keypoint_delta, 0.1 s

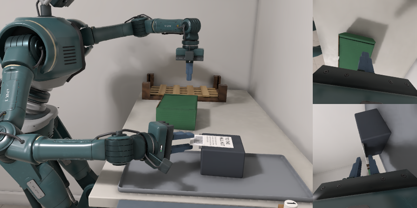R 91 327 771, 82 12 55, -10 99 -7, 22. L 140 247 1258, 1 100 0, 99 -1 -17, 0. Base. Camera 410, 0 28 96, 100 -2 0

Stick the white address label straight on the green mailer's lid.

R506501504499501501499501501 L500500500
